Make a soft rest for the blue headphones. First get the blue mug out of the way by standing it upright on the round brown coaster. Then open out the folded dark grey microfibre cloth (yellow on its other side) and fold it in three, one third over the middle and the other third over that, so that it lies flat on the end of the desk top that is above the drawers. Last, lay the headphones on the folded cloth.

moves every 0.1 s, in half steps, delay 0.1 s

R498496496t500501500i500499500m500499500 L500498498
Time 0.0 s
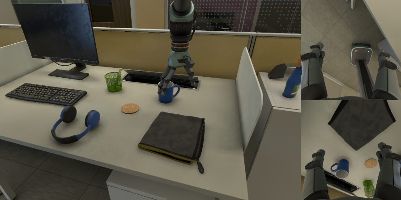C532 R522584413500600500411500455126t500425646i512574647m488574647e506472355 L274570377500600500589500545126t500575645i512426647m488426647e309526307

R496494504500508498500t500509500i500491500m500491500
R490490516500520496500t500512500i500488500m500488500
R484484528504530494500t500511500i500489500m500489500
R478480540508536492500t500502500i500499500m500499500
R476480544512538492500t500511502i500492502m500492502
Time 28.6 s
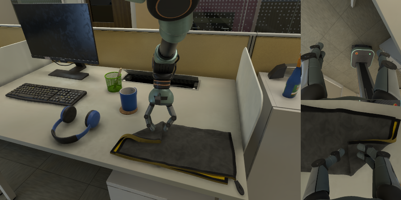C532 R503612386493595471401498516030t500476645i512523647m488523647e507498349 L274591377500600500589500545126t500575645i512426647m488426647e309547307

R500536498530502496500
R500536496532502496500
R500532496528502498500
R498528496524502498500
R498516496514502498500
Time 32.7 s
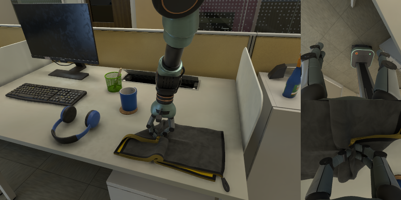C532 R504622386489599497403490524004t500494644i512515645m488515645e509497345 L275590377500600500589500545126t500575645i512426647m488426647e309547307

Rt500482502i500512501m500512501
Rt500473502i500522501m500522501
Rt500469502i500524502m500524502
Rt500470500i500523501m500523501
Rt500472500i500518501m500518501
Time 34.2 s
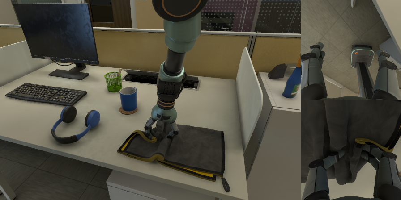C532 R504623386488599503404488524038t500477642i512532645m488531645e509497343 L274591377500600500589500545126t500575645i512426647m488426647e309547307

R502488498486498502500t500499502i500497501
R502472500472496502500
R500456502466496502500m500499501
R498444502466494502500t500499501
R498448500472498504500t500492501i500502500m500503501
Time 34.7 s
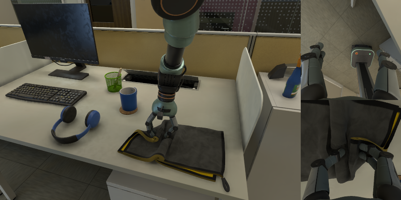C532 R504618386487598486403490524034t500477644i512528646m488527646e508496347 L275591377500600500589500545126t500575645i512426647m488426647e309547307

R500460500478502506500t500484501i500510500m500511500
R500478498
R500492496m500508500
R500496496500500500500
hold
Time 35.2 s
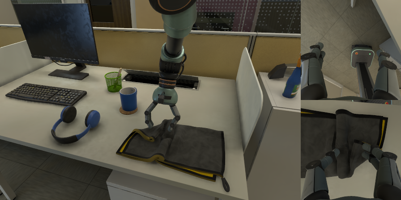C532 R504610386484594471404491525056t500463645i512536646m488536646e507495351 L274591377500600500589500545126t500575645i512426647m488426647e309547307

R498498498t500504500i500496500m500496500
R492500496500506498500t500512500i500488500m500488500
R488502494500512498500t500512500
R486502494500514498500t500512500i500488500m500488500
R484504494502514500500t500505500i500497500m500496500
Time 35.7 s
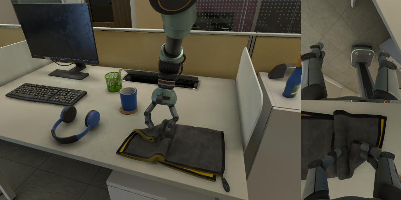C532 R502611386483594471405492529042t500470646i512529646m488529647e507495351 L274591377500600500589500545126t500575645i512426647m488426647e309547307

R484504496502514500500t500505499i500497500m500496500
R486502496500512498500t500503500i500498500m500497500
R492500496500508500500t500505500i500496500m500495500
Ri500496500
Rt500501500i500499500m500499500
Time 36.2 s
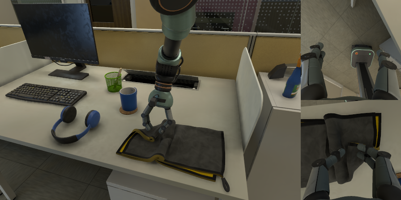C532 R499612386480594474409492540028t500478645i512523646m488522647e508495350 L274591377500600500589500545126t500575645i512426647m488426647e309547307

Rt500507498i500495499m500494499
Rt500501500i500498500m500499500
Rt500504499m500497499
Rt500497501i500500501m500501501
R498502498504500496500
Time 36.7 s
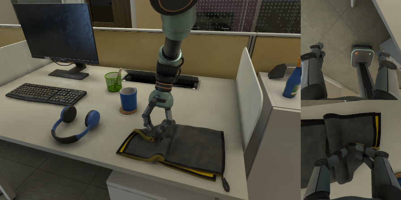C532 R499612385480594474409492540019t500482645i512519646m488518646e508495350 L274591377500600500589500545126t500575645i512426647m488426647e309547307

R498508498508502494500
R500518496514502492500m500501500
R500526496520500490500
R498530494524502490500
R498528496524502492500
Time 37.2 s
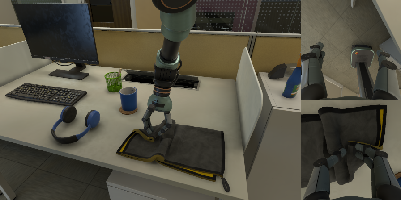C532 R499616386485597481409493540022t500480645i512519647m488519647e508494349 L274591377500600500589500545126t500575645i512426647m488426647e309547307

R498514496516502496500
hold
hold
hold
R500498498t500505500i500495500m500495500
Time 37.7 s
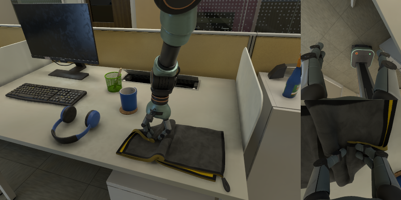C532 R499620386489599495409492540022t500480645i512519647m488519647e509494347 L274591377500600500589500545126t500575645i512426647m488426647e309547307

hold
Rt500505500i500495500m500495500
R500498498t500505500i500494500m500494500
Rt500505500i500494500m500494500
Rt500505500i500494500m500494500
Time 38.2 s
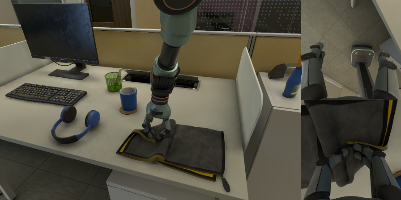C532 R499621386489599495409492541012t500485645i512514647m488514647e509495346 L274591377500600500589500545126t500575645i512426647m488426647e309547307

Rt500505500i500494500m500494500
Rt500505500i500493500m500493500
Rt500506499i500493499m500493499
Rt500506499i500493499m500493499
Rt500503499i500495499
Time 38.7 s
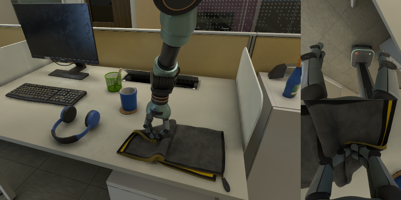C532 R499621386489599495409492540000t500490646i512507648m488508648e509495346 L274591377500600500589500545126t500575645i512426647m488426647e309547307

Rt500509496i500492496m500492496
Rt500515493i500487494m500487494
Rt500520490i500484492m500484492
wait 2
R496490502494500500500
R492476512486498502500
R488466522482498502500
R488464522482500504500
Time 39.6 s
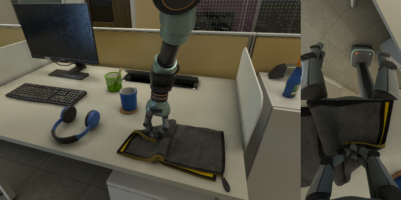C532 R498618387488599490409493540000t500492646i512505647m488506647e508495348 L275591377500600500589500545126t500575645i512426647m488426647e309547307

R490470514488502504500
R494484504
R498494498498500500500
hold
hold
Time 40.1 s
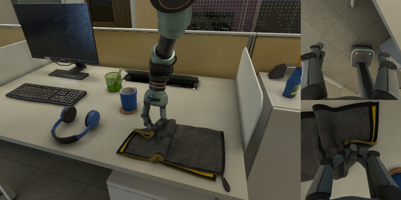C532 R496613390486597480409496541000t500492646i512505647m488506647e507495351 L274591377500600500589500545126t500575645i512426647m488426647e309547307

hold
R492484516498494496500
R480470538496490492500
R470468556502490492500
R462474568510492494500
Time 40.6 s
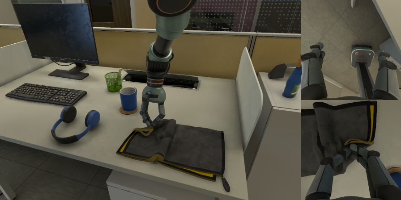C532 R495611393489597479408498538000t500492646i512505647m488506647e507497351 L275591377500600500589500545126t500575645i512426647m488426647e309547307

R462494572516500498500
R462518572522506500500
R470540558522510498500
R476554542520510496500
R484554524514508492500
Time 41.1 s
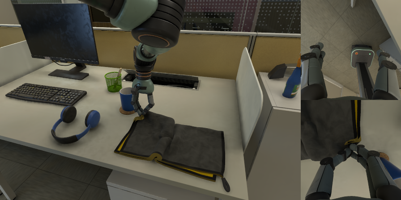C532 R486611412492599491407496537000t500492646i512505647m488506647e500515349 L274591377500600500589500545126t500575645i512426647m488426647e309547307

R490542512506506490500t500518491m500486493
R496522504t500510494i500493496m500494496
R498506498t500494498i500508499m500508499
Rt500484499i500518499m500518499
Rt500482500i500521500m500520500
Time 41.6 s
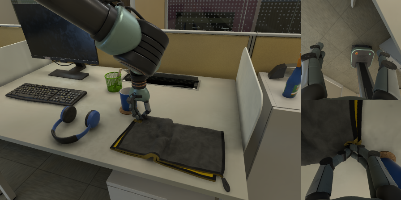C532 R483622418497600498409498542000t500491646i512506647m488506647e492527348 L274591377500600500589500545126t500575645i512426647m488426647e309547307

Rt500484501i500520500
Rt500494500i500511500m500507500
Ri500502500m500502500
Ri500500501m500499500
Rt500505499i500496500m500496499
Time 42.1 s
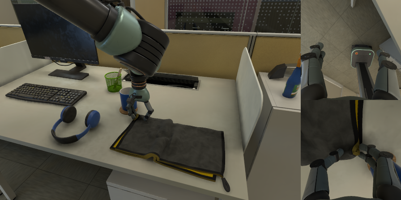C532 R483622418497600499409498542036t500473645i512527646m488525646e492527348 L274591377500600500589500545126t500575645i512426647m488426647e309547307

Rt500509498i500493499m500493499
Rt500511497i500491498m500492498
Rt500507499i500494499m500494499
Rt500493502i500503501m500505501
hold
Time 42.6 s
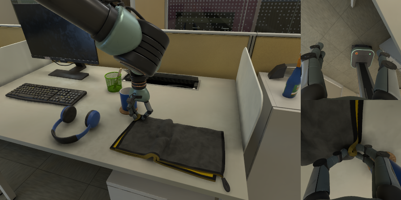C532 R483622418497600499409498542018t500483643i512520645m488518645e492527348 L274591377500600500589500545126t500575645i512426647m488426647e309547307

hold
hold
hold
R500474498496496508500t500497500i500504500m500504500
R504450496492492516500t500497500
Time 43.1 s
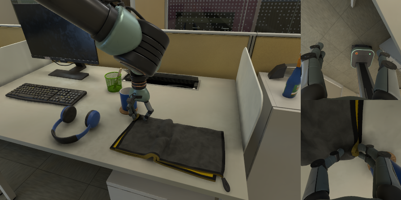C532 R483621418497600498409498542033t500474645i512525647m488525646e492527348 L274591377500600500589500545126t500575645i512426647m488426647e309547307

R522442482486490514500
R542446466482490510500
R562470450482494506500
R576492440482498504500
R580500434486498502500
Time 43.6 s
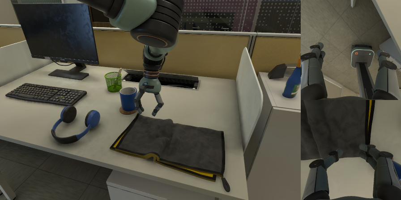C532 R493610409487598483407494536040t500471645i512528647m488528646e501513351 L274591377500600500589500545126t500575645i512426647m488426647e309547307

R580502434488500502500
R584502434490500502500
R582502434494500502500
R580502432496498500500
R578502434
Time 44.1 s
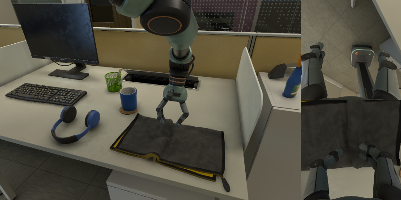C532 R516611392485596474407495536040t500471645i512528647m488528646e505505349 L274591377500600500589500545126t500575645i512426647m488426647e309547307

R580502434500498498500
R580502434502498496500
R578502434502498494500
R574506436506498492500
R554528450516498492500
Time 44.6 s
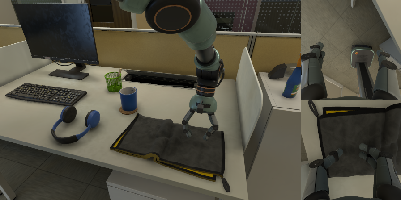C532 R538613375489596475406498534040t500471645i512528647m488528646e507503344 L274591377500600500589500545126t500575645i512426647m488426647e309547307

R532550466526500492500
R514550482528500494500
R504536494524498496500
R498518498514498498500
hold
